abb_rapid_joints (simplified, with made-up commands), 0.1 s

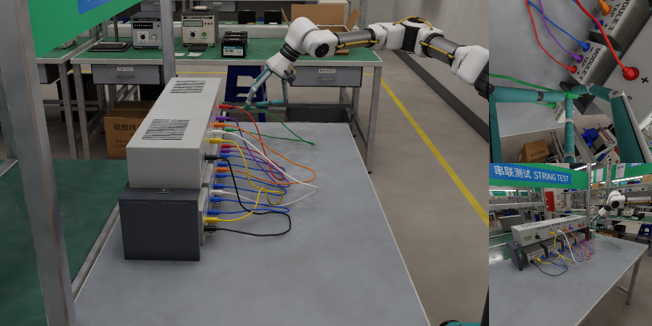R joints 123 71 -111 104 76 -60 38, 737 -464 941, 57 -1 -82, 82 -3 57, 12, tips 0 -16 168, 9 2 196, -11 3 198. Torso joints 223. Base. Camera 683 1183 1460, 4 -92 -40, -100 -4 0
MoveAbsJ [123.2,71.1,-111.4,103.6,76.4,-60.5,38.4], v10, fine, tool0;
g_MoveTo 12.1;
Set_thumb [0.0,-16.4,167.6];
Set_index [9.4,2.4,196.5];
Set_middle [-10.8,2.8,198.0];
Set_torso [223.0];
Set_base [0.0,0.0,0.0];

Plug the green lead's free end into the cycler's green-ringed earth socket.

MoveAbsJ [125.9,66.7,-110.8,101.0,79.9,-62.7,37.7], v300, fine, tool0;
g_MoveTo 0.0;
Set_thumb [0.0,-16.2,167.8];
Set_index [-1.3,1.5,192.9];
Set_middle [-0.2,0.5,194.7];
Set_torso [220.1];
Set_base [0.1,0.0,0.0];
